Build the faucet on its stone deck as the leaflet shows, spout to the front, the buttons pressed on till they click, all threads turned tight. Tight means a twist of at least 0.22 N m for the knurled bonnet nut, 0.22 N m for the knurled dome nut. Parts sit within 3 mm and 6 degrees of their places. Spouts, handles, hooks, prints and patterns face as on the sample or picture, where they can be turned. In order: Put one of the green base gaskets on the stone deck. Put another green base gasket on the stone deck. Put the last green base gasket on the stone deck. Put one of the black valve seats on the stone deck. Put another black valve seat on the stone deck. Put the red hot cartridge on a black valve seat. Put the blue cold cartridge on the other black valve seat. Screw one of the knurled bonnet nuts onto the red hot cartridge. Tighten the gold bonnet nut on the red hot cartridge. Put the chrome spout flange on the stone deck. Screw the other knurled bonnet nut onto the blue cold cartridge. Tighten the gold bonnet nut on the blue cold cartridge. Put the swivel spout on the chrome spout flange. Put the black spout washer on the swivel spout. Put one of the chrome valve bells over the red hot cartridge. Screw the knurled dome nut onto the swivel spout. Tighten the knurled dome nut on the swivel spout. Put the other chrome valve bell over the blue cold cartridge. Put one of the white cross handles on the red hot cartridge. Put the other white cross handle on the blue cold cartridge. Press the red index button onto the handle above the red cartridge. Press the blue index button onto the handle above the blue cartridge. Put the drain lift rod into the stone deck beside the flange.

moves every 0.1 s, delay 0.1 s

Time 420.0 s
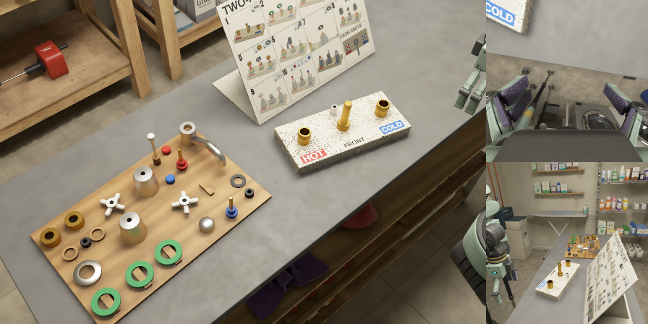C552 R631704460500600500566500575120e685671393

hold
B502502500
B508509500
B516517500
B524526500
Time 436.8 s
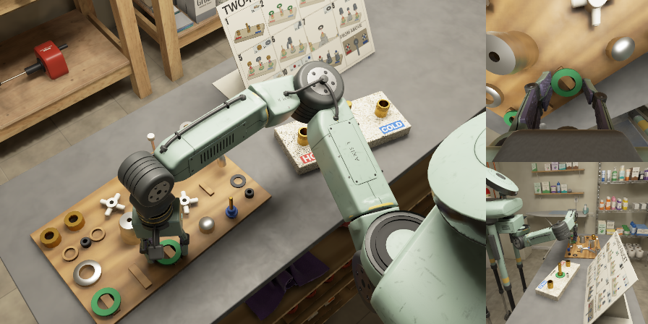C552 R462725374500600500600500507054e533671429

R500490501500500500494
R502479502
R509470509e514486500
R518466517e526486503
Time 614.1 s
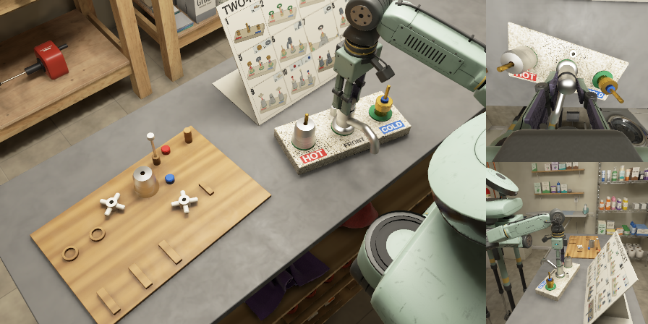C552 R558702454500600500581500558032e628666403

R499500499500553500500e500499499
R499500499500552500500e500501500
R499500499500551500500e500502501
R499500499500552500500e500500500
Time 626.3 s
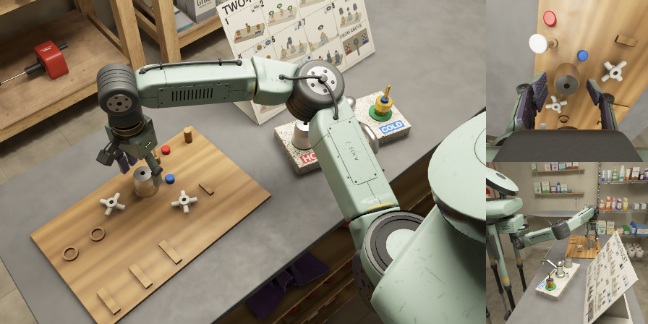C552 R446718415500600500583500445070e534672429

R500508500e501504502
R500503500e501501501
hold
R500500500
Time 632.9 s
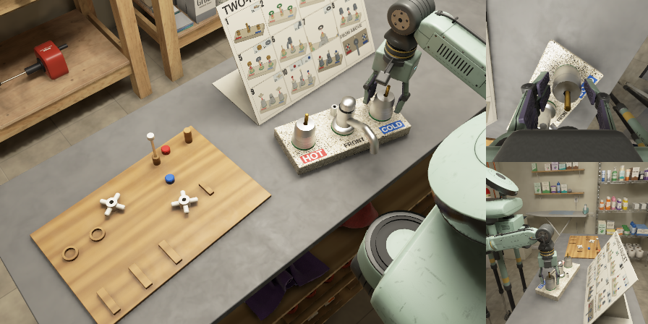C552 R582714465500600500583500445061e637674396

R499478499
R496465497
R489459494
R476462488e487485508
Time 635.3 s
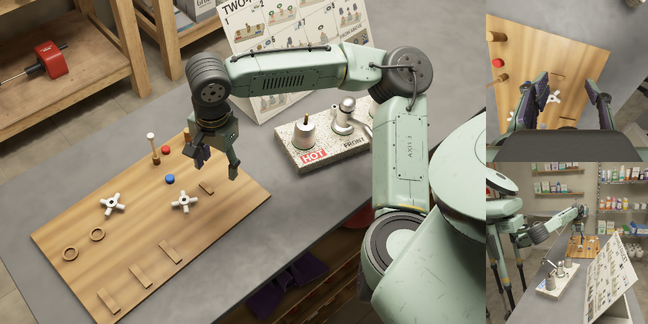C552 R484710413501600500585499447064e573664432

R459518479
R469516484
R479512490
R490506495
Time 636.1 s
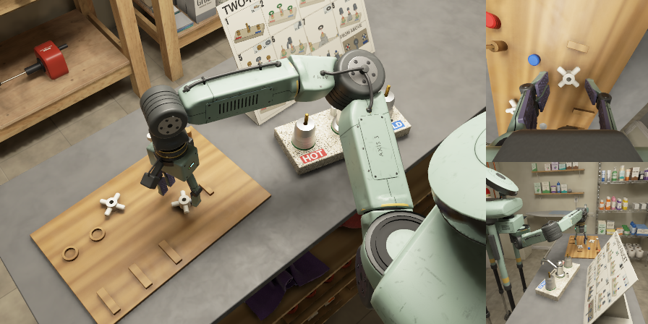C552 R467719404501600500585499447064e552667432

R501515501
R501517501500499500500
R500514500500499500466
R500509500
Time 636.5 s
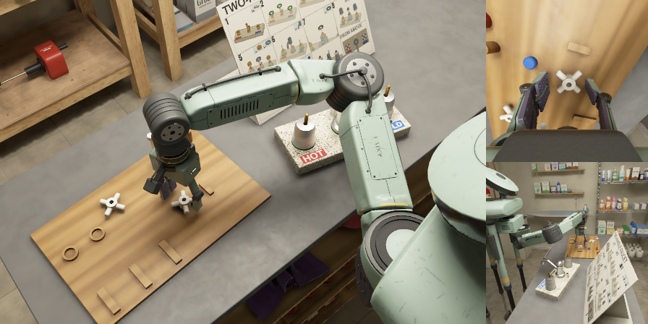C552 R467724404500600500586499448064e552669433

R500504500
R500501500
hold
hold
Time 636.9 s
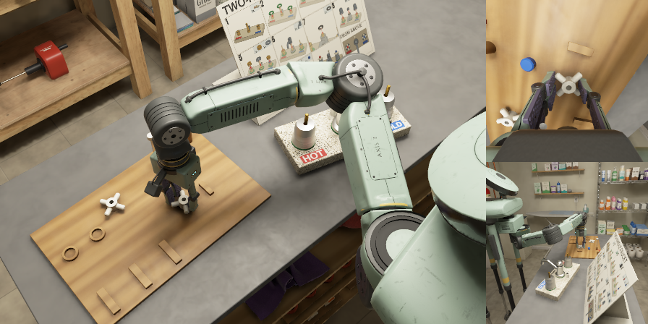C552 R467726404500600500586500448039e552671434

hold
R502491501e504492498
R506480503
R517472510501499500500
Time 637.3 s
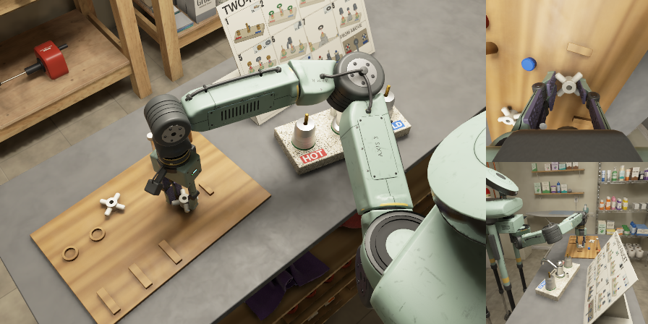C552 R468722405500600500586500448038e554668433

R527469517500497500490
R535470522500497500500
R540472523500497500500
R541476524500497499500e541497496
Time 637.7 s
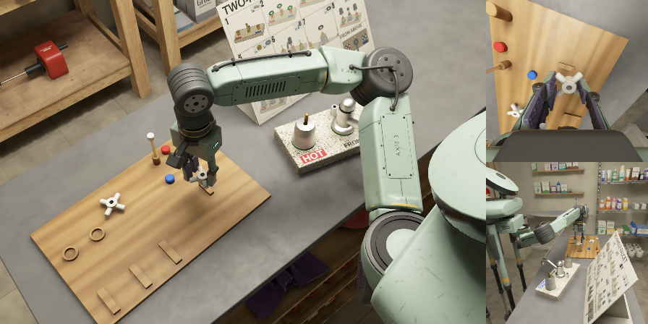C552 R480711412499600500587501451038e564666433

R542478525500496499500e540499495
R543479526500496499500e540502494
R544481526500497499500e538504493
R543483526500497499500e536505492
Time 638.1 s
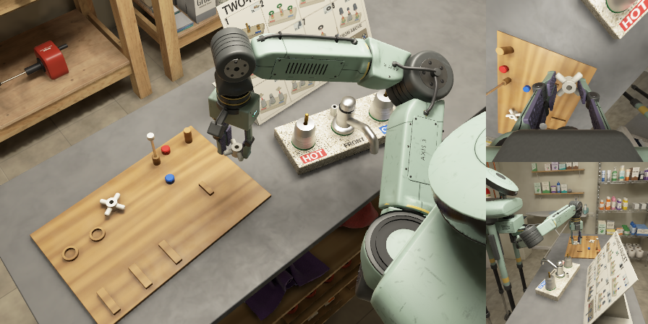C552 R498701423499600500590501456038e582666431

R544483527500497499500e536504490
R545485527500497499500e538495483
R546488528500497499500e537495481
R544491527500496499500e534494480
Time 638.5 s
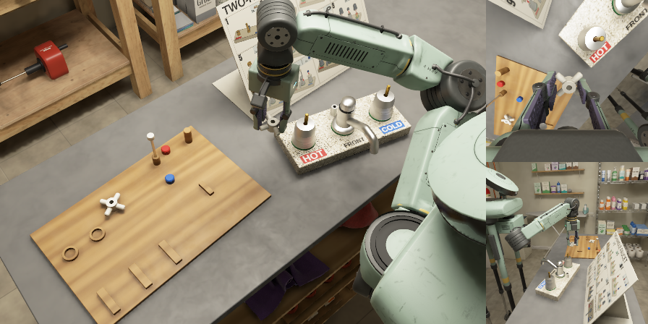C552 R517694434500600500592500460038e598667426

R540495525e530495480
R531501519500498500500e523499485
R520506512
R508506505
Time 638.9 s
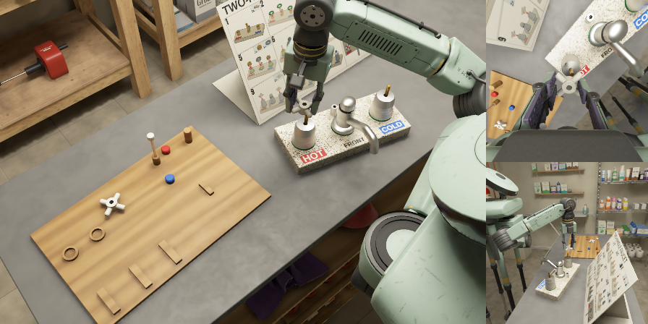C552 R532693443499600500593501463038e611666418

hold
R500501500
hold
R500500500
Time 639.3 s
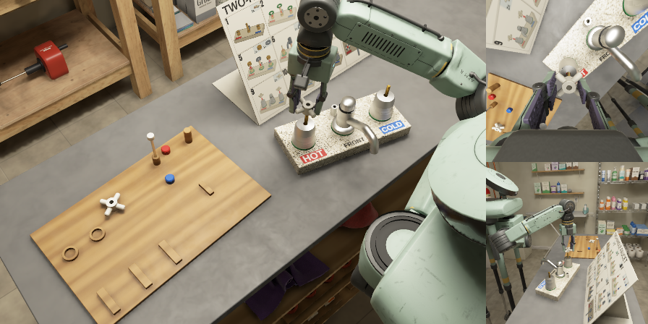C552 R533695444500600500593500464038e613667418

hold
R500501500
R500503500500502500500
R500507500
R500510500
R500513500
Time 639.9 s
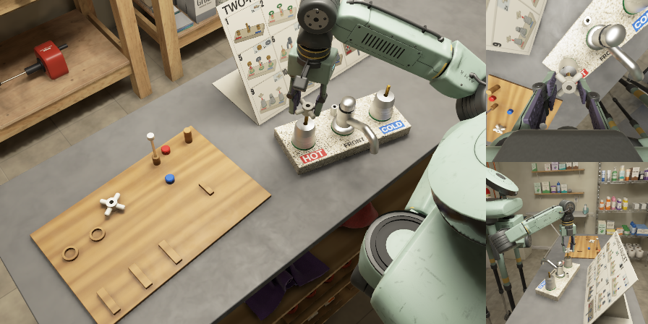C552 R533696444500600500592500462038e613669418

R500515500
R500517500
R500519500
R500519500
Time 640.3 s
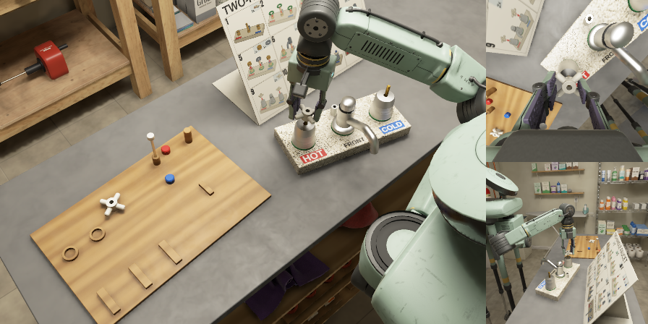C552 R533700444500600500592501462038e614671418

R500518500
R500517500
R500512500
R500507501
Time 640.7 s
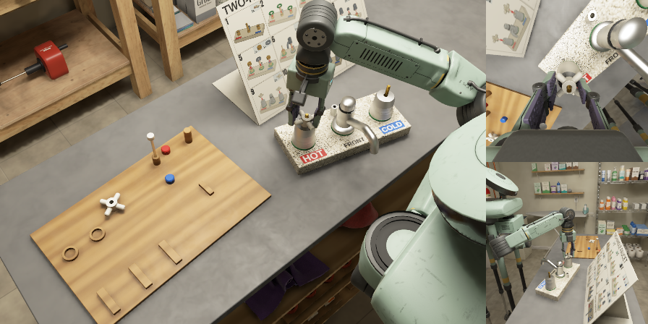C552 R533705444500600501592501462038e615673419

R500503501e500497499
R500500501
hold
hold
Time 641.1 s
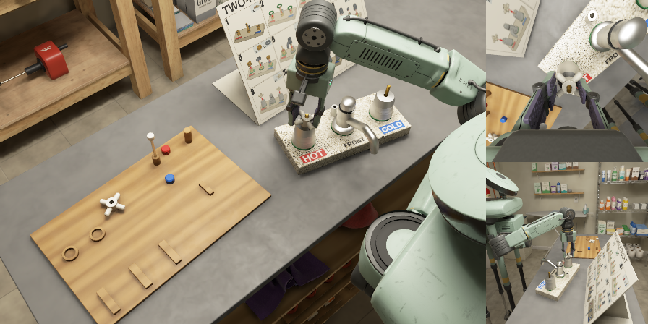C552 R533705444500600500592500462038e615672418

R500504500
R500509500
R500514501e502502499
R500517501e503500497
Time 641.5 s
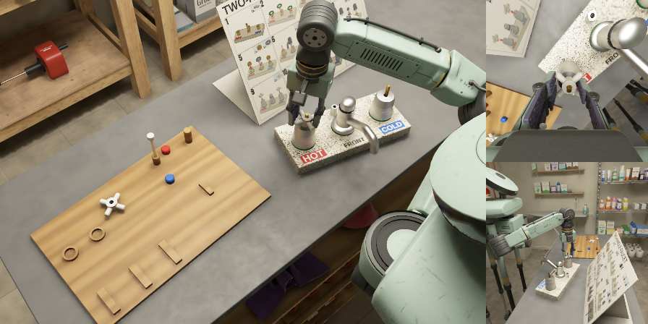C552 R533705444499600501592501462038e615672418

R500518501e503502498
hold
hold
hold
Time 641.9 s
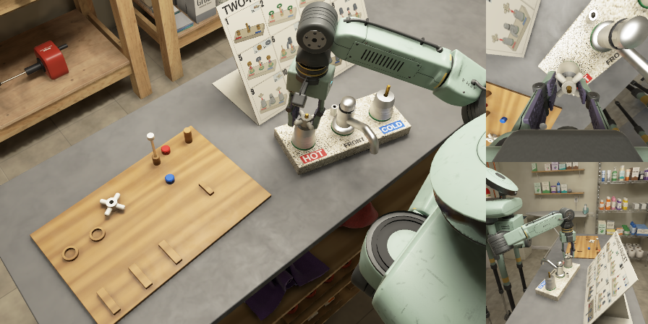C552 R533706444499600501593501462038e616670417

R500509501
R500503501
R500502501
hold
hold
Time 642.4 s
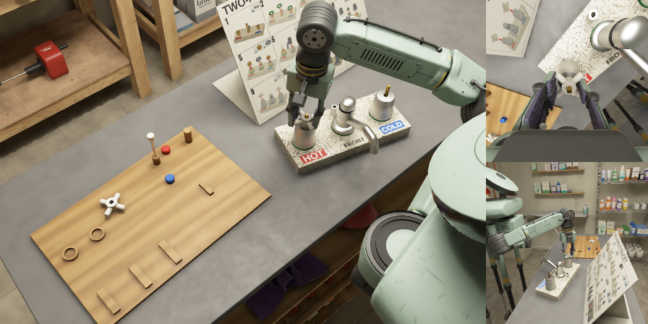C552 R533706444499600500592501462037e616671417

R500502501500500499516
hold
hold
hold
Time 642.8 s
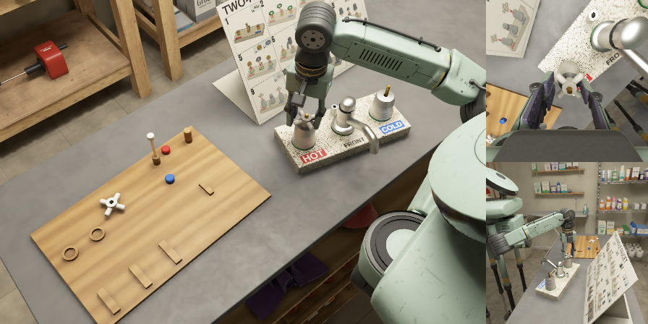C552 R533706444500600500592500462048e615670417

hold
hold
R500496500
R500489500
R500484500
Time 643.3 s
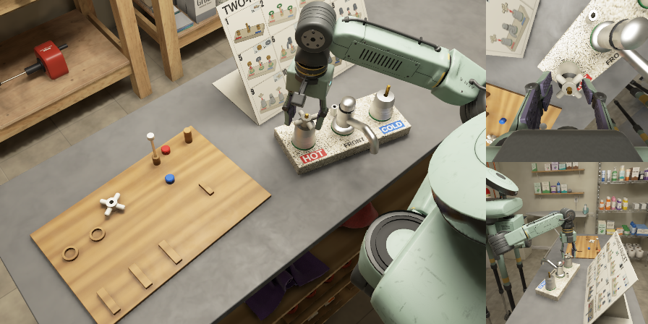C552 R533705444500600500592500462054e615670417

R500483500
R501487499500500500460
R502494498500500500460
R503499498500501500460
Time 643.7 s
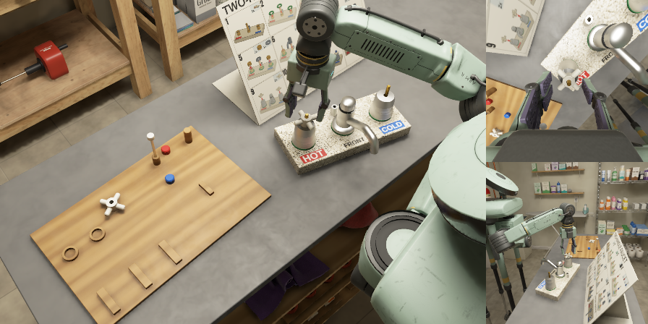C552 R533699444500600500593500462053e614667417

R502500499500500500463
R500503500
R499508500
R500511500
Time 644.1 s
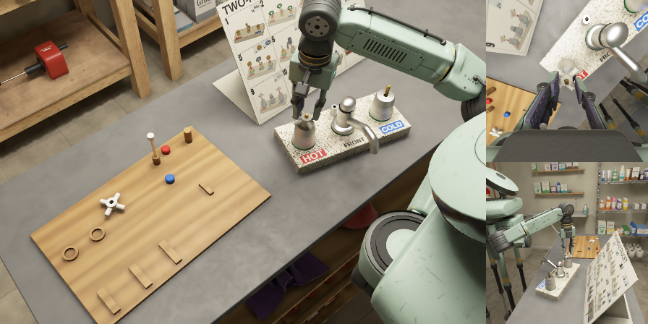C552 R534699443500600500592500462024e615668416

R500512500e503503499
R500515501
R500520501
R500522501
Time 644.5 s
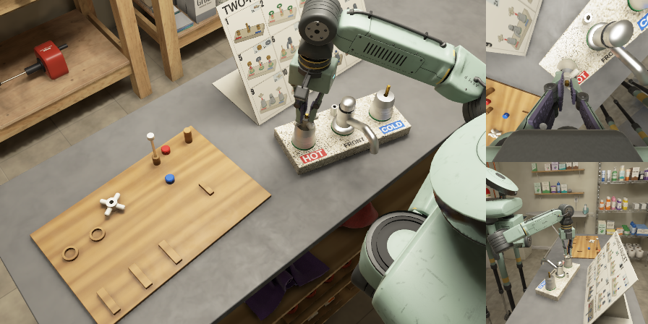C552 R534701443500600501592501462012e615668416

hold
hold
hold
R500515501
R500508501
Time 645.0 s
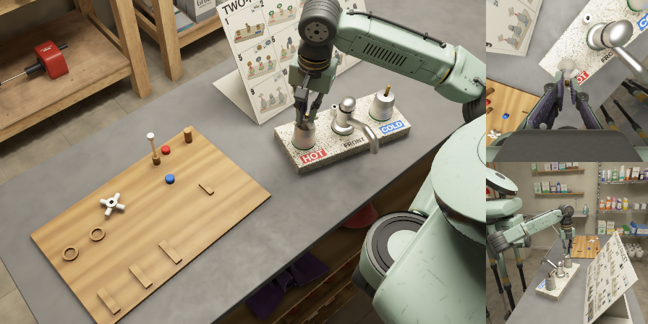C552 R534701443500600501592501462012e615668417

R500502501
R500496501
R500495501
hold
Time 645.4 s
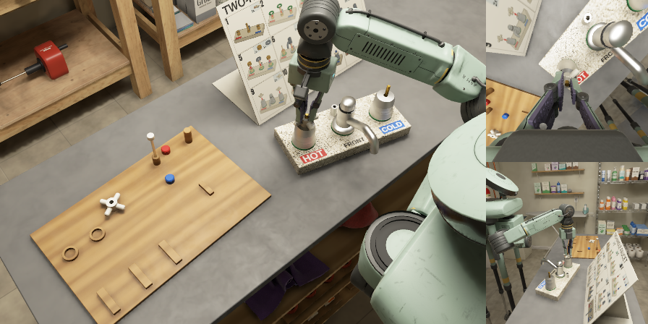C552 R534700443500600500592500462012e615668417

hold
hold
R498491499
R493481497500499500500
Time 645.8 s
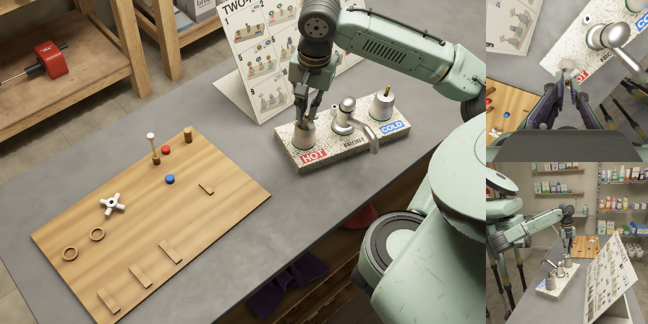C552 R534699443500600500592500462012e615668416

R479478491500495500500
R465483486500491500500
R455491483500490500500
R451498481500489500540
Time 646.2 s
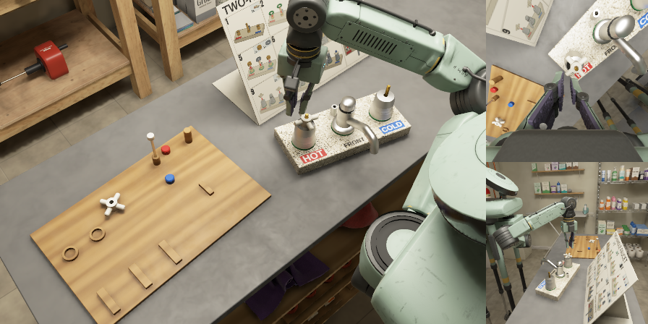C552 R526691440500600500595500468012e607663419

R449504480500489500540
R450507481500489500540
R450509480500488501540
R451511481500488501538
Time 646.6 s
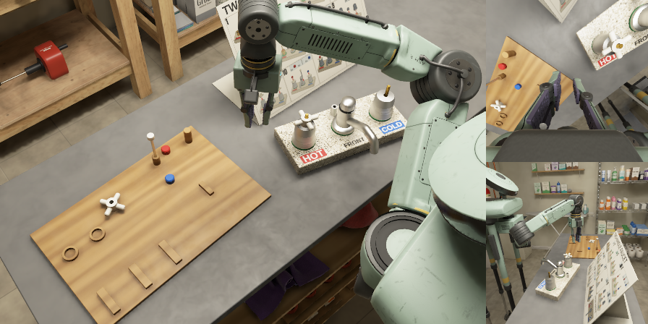C552 R504692432501600500599499484026e589660426

R451513481500489501500e456500508
R451514480500489500500e455500505
R451514481500489501500e454502503
R451515481500489501500e454505502
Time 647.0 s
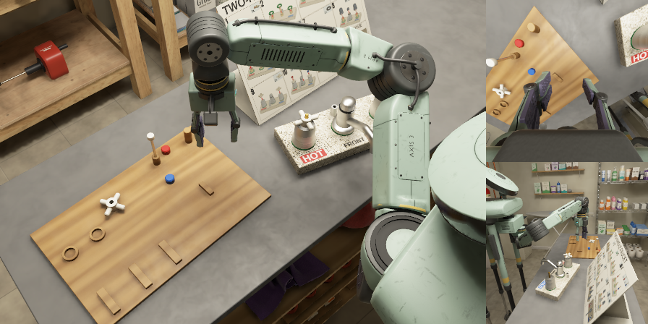C552 R483697424501600500600499501061e570660430

R452516481500489501500e454506500
R453516482500488501500e454508498
R452517482500488501500e454511496
R453518482500489501500e454510493
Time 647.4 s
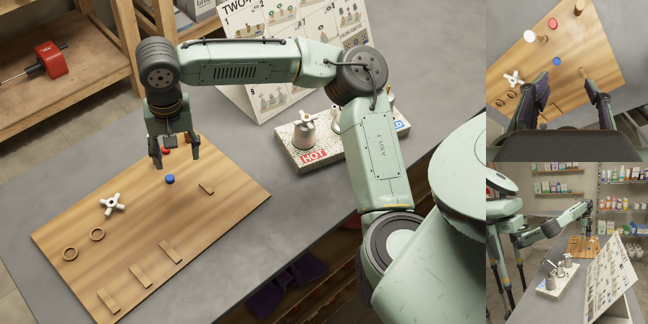C552 R463703415501600500598499518064e549663430

R452519482500489501500e454511490
R453519482500489501500e455512487
R454520483500489501500e457513485
R459519485500490501500
